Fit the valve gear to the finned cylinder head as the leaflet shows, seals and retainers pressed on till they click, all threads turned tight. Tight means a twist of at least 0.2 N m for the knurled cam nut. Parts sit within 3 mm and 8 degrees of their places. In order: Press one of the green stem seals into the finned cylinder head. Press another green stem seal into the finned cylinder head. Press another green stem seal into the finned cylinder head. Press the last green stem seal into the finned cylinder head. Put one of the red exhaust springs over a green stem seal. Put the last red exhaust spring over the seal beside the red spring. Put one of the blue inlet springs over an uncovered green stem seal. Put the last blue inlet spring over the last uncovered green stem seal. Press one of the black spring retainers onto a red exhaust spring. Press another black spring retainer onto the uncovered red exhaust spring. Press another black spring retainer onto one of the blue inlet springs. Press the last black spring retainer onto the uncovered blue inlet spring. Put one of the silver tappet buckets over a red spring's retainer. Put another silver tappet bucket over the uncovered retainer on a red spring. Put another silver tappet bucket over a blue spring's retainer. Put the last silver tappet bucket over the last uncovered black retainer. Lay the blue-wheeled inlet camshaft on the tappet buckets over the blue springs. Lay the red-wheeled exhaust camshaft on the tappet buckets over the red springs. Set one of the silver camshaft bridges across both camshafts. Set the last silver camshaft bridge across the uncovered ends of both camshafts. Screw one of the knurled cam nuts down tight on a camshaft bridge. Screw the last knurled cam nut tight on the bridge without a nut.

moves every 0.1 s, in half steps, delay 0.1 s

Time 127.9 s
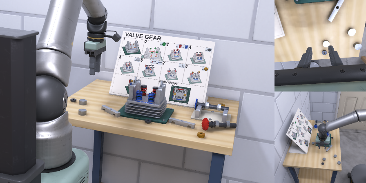C517 R458604638500600500473500404041e448513554

R421564511
R431568508
R454562504
R475548504
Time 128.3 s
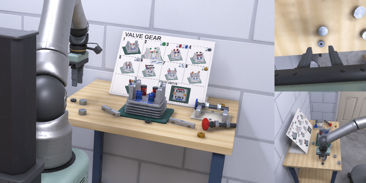C517 R442618640500600500473500404041e440518558

R491526501
R497508501
hold
hold
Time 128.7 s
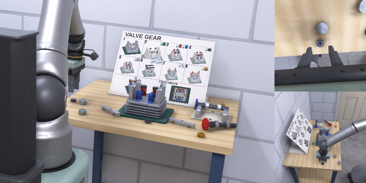C517 R440623641500600500473500404041e438521561

R500518500
R500538500
R500546500
R500542500
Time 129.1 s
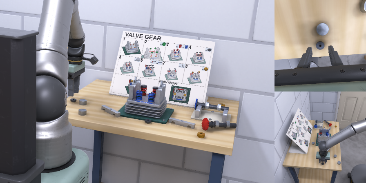C517 R440628641500600500473500404041e438523562

R500532500e507514511
R500518500
R503508499
R500504500
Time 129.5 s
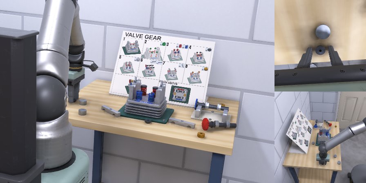C517 R440634641500600500473500404041e439526564

hold
R500500500500500500460
hold
hold
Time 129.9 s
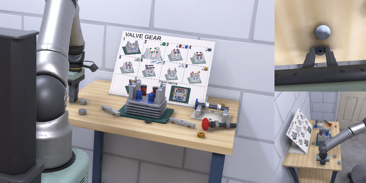C517 R440634641500600500473500404024e439526565

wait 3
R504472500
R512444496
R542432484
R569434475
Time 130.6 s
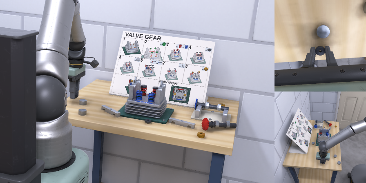C517 R441628640500600500473500404024e440523562

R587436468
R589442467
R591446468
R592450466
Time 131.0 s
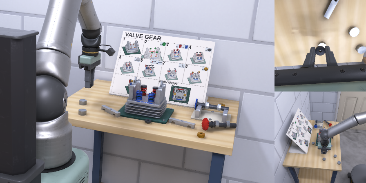C517 R458614634500600501473500404024e447514554

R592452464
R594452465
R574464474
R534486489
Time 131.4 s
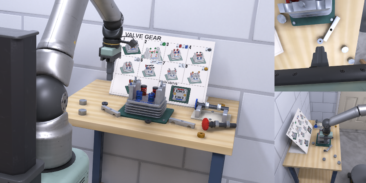C517 R479603626500600500473500404000e455508547

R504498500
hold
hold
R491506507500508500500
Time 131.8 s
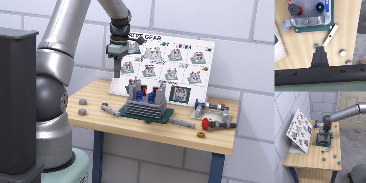C517 R483601624500600500473500404000e457507545

R482514515500516500540
R473536522500524500500
R469556527500530500500
R468568529500532500500
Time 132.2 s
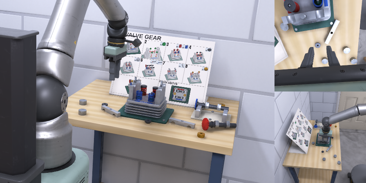C517 R480605627500600500462500407040e455509549

R469570525500530500500
R476562519500522500500
R487546512500514500500
R494524504
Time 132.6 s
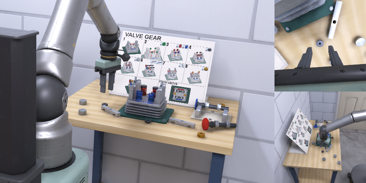C517 R473620633500600500443500418040e452517557

hold
hold
hold
R500518500
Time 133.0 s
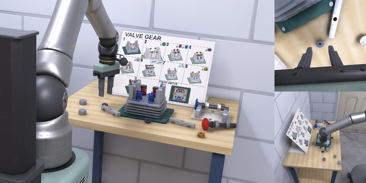C517 R473623633500600500441500419040e451519558

R499538502
R499546502
R500542500
R500530500
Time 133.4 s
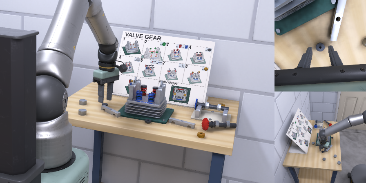C517 R472631634500600500441500419040e451522561

R500518500
R500508500
R500504500
hold
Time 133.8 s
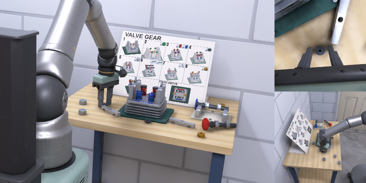C517 R472634634500600500441500419040e452524562

R500500500501500498460
hold
R500500500500500500500
hold
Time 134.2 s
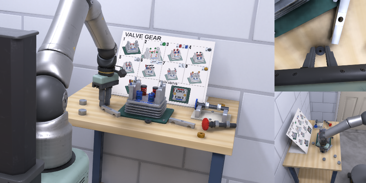C517 R472634634500600500441500419024e451524562

hold
hold
R503472499
R508442496500498500500
R519418488500494500500
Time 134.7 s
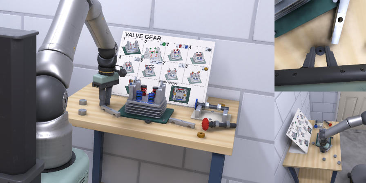C517 R473632634500600500441500419024e451523562

R534408483500490500500
R548408475500486500500
R558414470500482500500
R566422467500480500500
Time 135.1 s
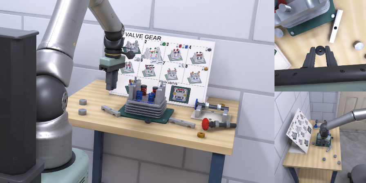C517 R480613630500600501447501415024e454513553

R572430463500480500500
R579440459498478499500
R582456458498476499500
R566500467500480500500
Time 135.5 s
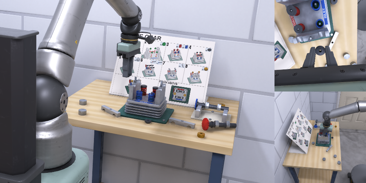C517 R495597621500600501462501408024e460507544

R544544478500486500500
R521562489
R506556496500498500500
R500532500
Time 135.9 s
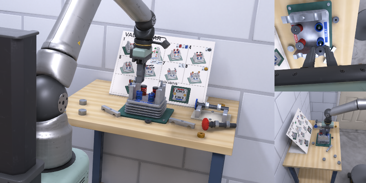C517 R506603616500600500472500404024e466508544

hold
hold
hold
R498504499
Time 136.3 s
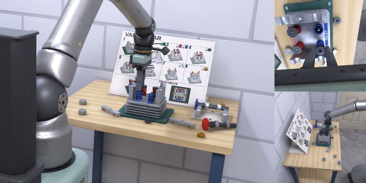C517 R506607616500600500473500404024e466509545

R498510499
R500514500
R500514500
R500512500
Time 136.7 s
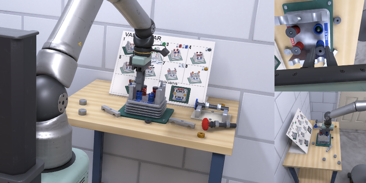C517 R506609616500600500473500404024e466509545

R500508500
R500504500
hold
hold
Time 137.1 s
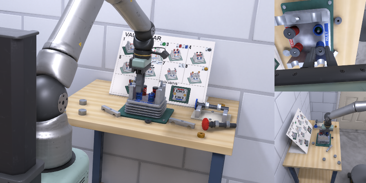C517 R506611616500600500472500404024e467510546

R500500500500500500510
R500500500500500500508
hold
hold
R500494500
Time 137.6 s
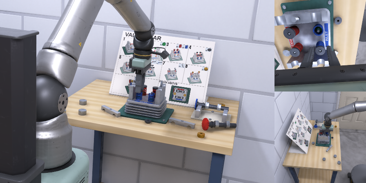C517 R506611616500600500472500404032e467510546

R500480500
R500476500
R500486500
R500496500
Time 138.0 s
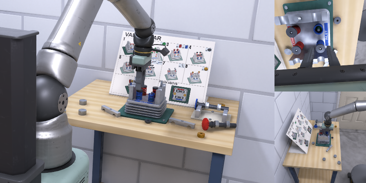C517 R506608616500600500472500404032e466509545

R500498500
R500498500500500500481
hold
hold
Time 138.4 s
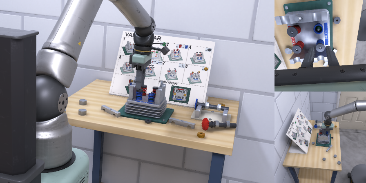C517 R506607616500600500472500404014e466509545

hold
R500502500
R500512500
R500524500
R500526500
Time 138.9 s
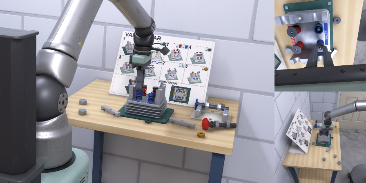C517 R506608616500600500472500404013e466509545

R500524500e511508506
R500528500
R500534500
R500536500
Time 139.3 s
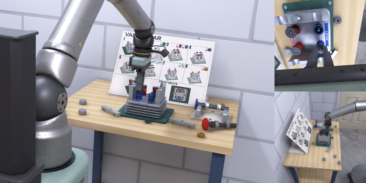C517 R506609616500600501473501404013e467510546

hold
hold
R501516498
R501494498
R502472494500490500500
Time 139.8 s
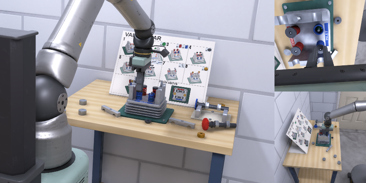C517 R506609616500600500473500404013e467510545

R505456487500476500500
R512468474500454500500
R516492463500432500527
R517510459500422500500
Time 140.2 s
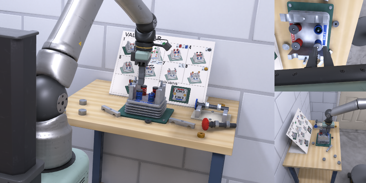C517 R507603613500600500492500400013e468506541

R518522458500420500500
R518534458500420500500
R518542458500420500500
R517552459500420500500
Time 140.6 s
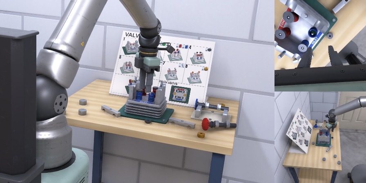C517 R511607604500600500550500413040e473504535

R517558461500426500500
R512556473500446500500
R506546483500468500500
R503528493500484500500
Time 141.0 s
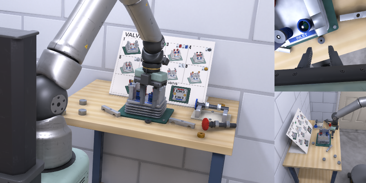C517 R514619596500600500587500450040e480506533

hold
hold
hold
R500518500
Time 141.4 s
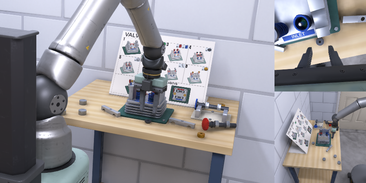C517 R515623595500600500590500457040e481507533

R500538500
R499546502
R499542502
R500530500
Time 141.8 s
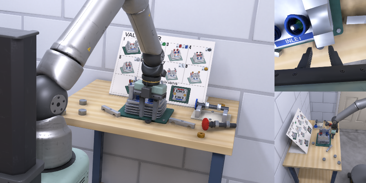C517 R515631595500600500590500456040e483510536

R500518500
R500508500
R500504500
hold
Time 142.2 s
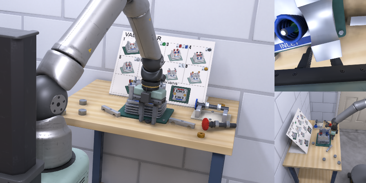C517 R515634595500600500590500456040e484512538

R500500500500502500460
hold
R500500500500500500500
hold
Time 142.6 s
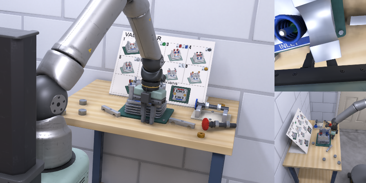C517 R515634595500600500590500456024e484512538

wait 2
R500472500
R499442502500504500500
R500414506500514500500
R501400513500526500500
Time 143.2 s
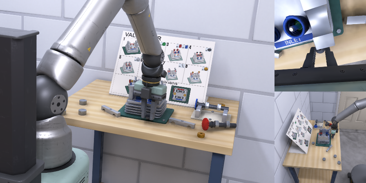C517 R515628595500600500589500455023e482509536

R502398522500546500500e472474479
R502408529500566500500
R502430535499578502500
R502450539500584500500
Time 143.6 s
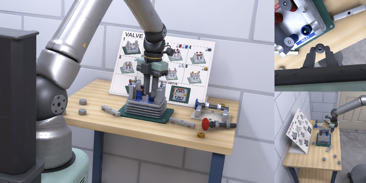C517 R515607599500600500569500427023e475503531

R504470540500586500500
R502484539500586500500
R502502539500586500500
R501520537500580500500
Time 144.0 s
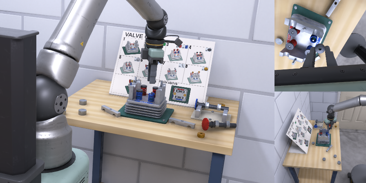C517 R516599608500600500511500401023e472505537

R502538522500550500500
R502546507
R500530500
R498510499
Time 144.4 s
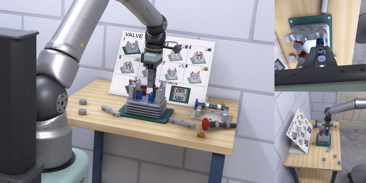C517 R516606613500600500472500404023e471510544

hold
R500500500500500500500
hold
R500504500
R503510499
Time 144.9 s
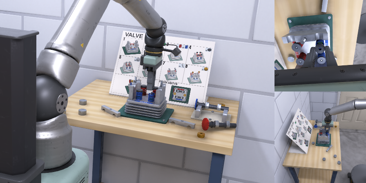C517 R516607613500600500473500404023e471510544

R501514498
R500514500
R499512502
R500508500
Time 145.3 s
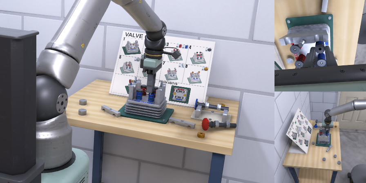C517 R516610613500600500473500404023e472511545

hold
R500500500
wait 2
R500500500500500500510
R500500500500500500509
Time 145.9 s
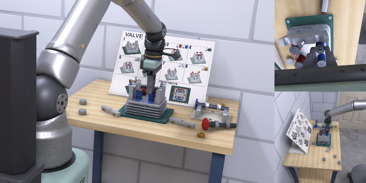C517 R516611613500600500473500404023e472511545

hold
hold
R501498498
R505488498
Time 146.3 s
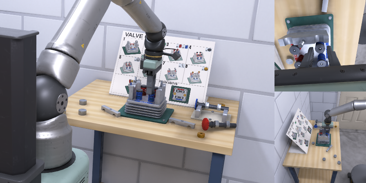C517 R516611613500600500473500404032e472512545

R510478497
R507482498
R503490499
hold
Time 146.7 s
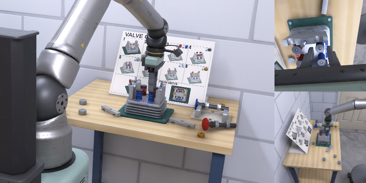C517 R517607613500600500473500404032e472511544

hold
R500500500500500500481
hold
hold
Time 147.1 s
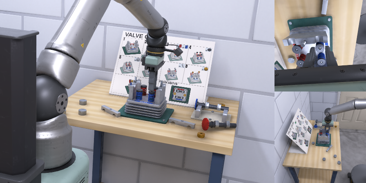C517 R518607613500600500473500404013e472510544

hold
R499502502
R499514502
R500524500
R500524500
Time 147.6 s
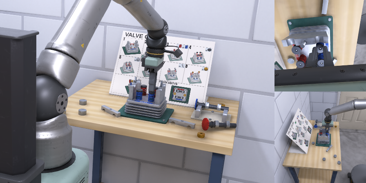C517 R517609613500600500473500404013e472511545

R500522500
R500528500
R500534500
R500536500
